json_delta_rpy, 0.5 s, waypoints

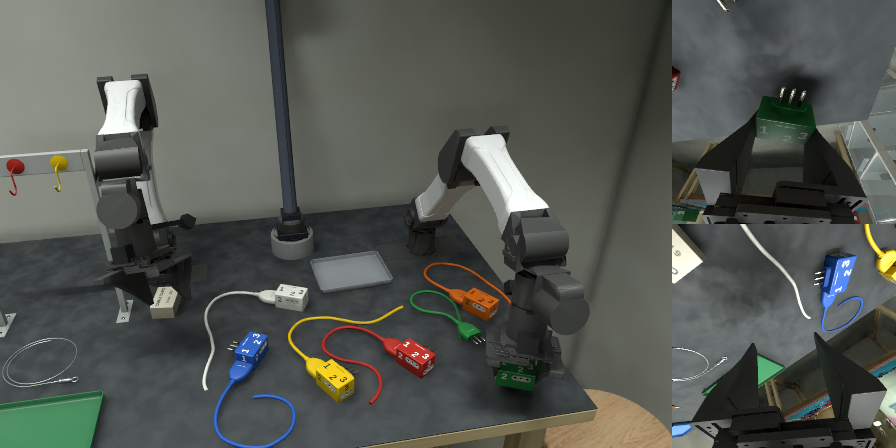R 308 -246 122, 38 13 -92, 37 89 27, 75. L 518 311 39, 20 -10 -98, 43 90 -1, 60. Camera 1129 -90 704, -86 15 -49, 18 98 -1

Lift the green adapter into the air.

{"right": {"position": {"x": -85.7, "y": -4.9, "z": 38.7}, "rotation": {"roll": 0.0, "pitch": 0.1, "yaw": 0.0}}, "left": {"position": {"x": -65.8, "y": -114.8, "z": 67.0}, "rotation": {"roll": -0.1, "pitch": -0.2, "yaw": -13.4}, "grip": 0.66}}
